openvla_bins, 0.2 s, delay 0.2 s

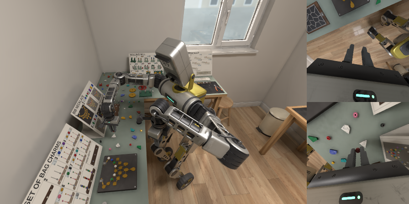R -281 198 988, 2 78 63, -99 -6 11, 14. L 25 185 662, 1 77 63, 49 -56 67, 24. Base. Camera 877, -1 -78 -63

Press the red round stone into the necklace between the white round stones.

126 153 95 127 126 126 1 128 128 128 128 128 128 56 128 128 128
